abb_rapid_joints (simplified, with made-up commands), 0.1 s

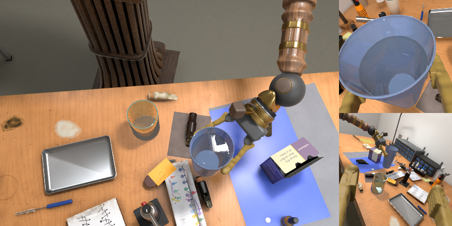R joints 147 73 38 139 26 -10 70, 382 -113 1258, 38 92 -11, 93 -37 5, 100. L joints 101 71 63 72 -19 -43 100, 592 438 1074, 62 -60 -50, -70 -72 0, 86. Torso joints 477. Camera 786 382 1774, -36 -8 -93, -19 98 -1
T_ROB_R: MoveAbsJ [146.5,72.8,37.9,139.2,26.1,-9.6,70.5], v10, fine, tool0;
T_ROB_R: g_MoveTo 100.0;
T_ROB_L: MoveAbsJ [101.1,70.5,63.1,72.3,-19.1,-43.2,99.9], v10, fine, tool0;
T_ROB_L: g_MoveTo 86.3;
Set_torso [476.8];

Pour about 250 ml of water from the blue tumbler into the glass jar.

T_ROB_R: MoveAbsJ [146.8,73.0,37.7,139.3,26.0,-9.6,70.5], v20, fine, tool0;
T_ROB_L: MoveAbsJ [101.3,68.1,62.8,76.8,-18.8,-41.4,97.8], v300, fine, tool0;
T_ROB_L: g_MoveTo 73.0;
